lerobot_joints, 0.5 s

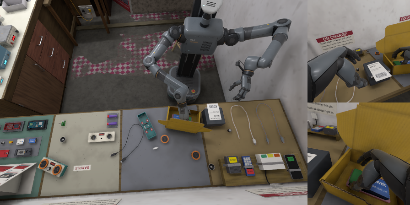R joints 62 48 -58 96 49 -54 77, 705 -45 59, 9 44 -89, 100 -7 6, 70, tips 17 3 124, 27 90 125, 6 90 124, -13 40 66. L joints 23 114 -10 122 -94 33 -113, 538 215 202, 36 -40 -84, -93 -21 -30, 65, tips 16 -6 124, 27 -87 125, 6 -87 125, -13 -40 66. Torso joints 524. Base. Camera 1002 -238 1097, -36 -7 -93, -11 99 -3
{"right_j1.pos": 62.3, "right_j2.pos": 48.4, "right_j3.pos": -58.5, "right_j4.pos": 95.8, "right_j5.pos": 48.7, "right_j6.pos": -53.7, "right_j7.pos": 77.0, "right_grip.pos": 73, "right_thumb_x.pos": 16.6, "right_thumb_y.pos": 2.8, "right_thumb_z.pos": 123.8, "right_index_x.pos": 27.5, "right_index_y.pos": 89.6, "right_index_z.pos": 124.8, "right_middle_x.pos": 5.6, "right_middle_y.pos": 89.8, "right_middle_z.pos": 124.5, "right_ring_x.pos": -13.1, "right_ring_y.pos": 40.2, "right_ring_z.pos": 66.3, "left_j1.pos": 22.8, "left_j2.pos": 113.8, "left_j3.pos": -10.0, "left_j4.pos": 122.0, "left_j5.pos": -94.1, "left_j6.pos": 33.4, "left_j7.pos": -113.2, "left_grip.pos": 67, "left_thumb_x.pos": 16.5, "left_thumb_y.pos": -5.9, "left_thumb_z.pos": 123.5, "left_index_x.pos": 27.2, "left_index_y.pos": -87.0, "left_index_z.pos": 124.9, "left_middle_x.pos": 5.6, "left_middle_y.pos": -87.2, "left_middle_z.pos": 124.7, "left_ring_x.pos": -13.1, "left_ring_y.pos": -40.0, "left_ring_z.pos": 66.5, "t1.pos": 523.5, "forward.pos": 0.0, "left.pos": 0.0, "turn_left.pos": 0.0}

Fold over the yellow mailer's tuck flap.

{"right_j1.pos": 68.5, "right_j2.pos": 53.0, "right_j3.pos": -55.2, "right_j4.pos": 101.7, "right_j5.pos": 54.6, "right_j6.pos": -62.6, "right_j7.pos": 77.0, "right_grip.pos": 73, "right_thumb_x.pos": 16.8, "right_thumb_y.pos": 3.5, "right_thumb_z.pos": 123.8, "right_index_x.pos": 27.6, "right_index_y.pos": 89.6, "right_index_z.pos": 124.8, "right_middle_x.pos": 5.6, "right_middle_y.pos": 89.1, "right_middle_z.pos": 124.4, "right_ring_x.pos": -13.2, "right_ring_y.pos": 40.2, "right_ring_z.pos": 66.5, "left_j1.pos": 22.8, "left_j2.pos": 113.8, "left_j3.pos": -10.0, "left_j4.pos": 122.0, "left_j5.pos": -94.1, "left_j6.pos": 33.4, "left_j7.pos": -113.1, "left_grip.pos": 68, "left_thumb_x.pos": 16.6, "left_thumb_y.pos": -5.6, "left_thumb_z.pos": 123.5, "left_index_x.pos": 27.5, "left_index_y.pos": -87.2, "left_index_z.pos": 124.9, "left_middle_x.pos": 5.6, "left_middle_y.pos": -87.4, "left_middle_z.pos": 124.7, "left_ring_x.pos": -13.2, "left_ring_y.pos": -40.0, "left_ring_z.pos": 66.6, "t1.pos": 523.9, "forward.pos": 0.0, "left.pos": 0.0, "turn_left.pos": 0.0}
